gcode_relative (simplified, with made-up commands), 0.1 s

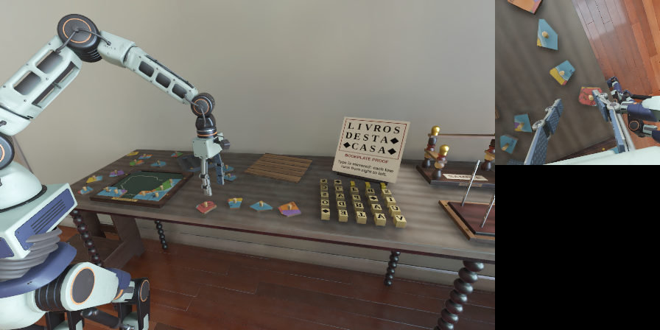R 182 -520 85, -1 1 -100, -86 51 1, 70. Base. Camera -556 -602 488, 91 -5 -42, -9 -99 -7

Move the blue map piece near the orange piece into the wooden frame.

G91 G1 X-6.6 Y-23.2 Z-0.7 A-0.1 B-0.4 C-6.5 S69.8
